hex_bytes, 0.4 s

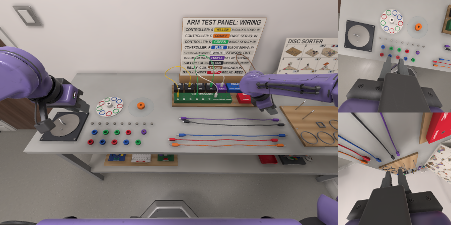R 467 483 399, 74 67 -7, 20 -12 97, 21. L -291 350 296, 0 93 37, 100 0 0, 21. Head 0 52. Camera 595, 0 78 62, 100 0 0

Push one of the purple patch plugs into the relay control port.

8D6890A427AF6EF6ACC79800800800800800800C69800800
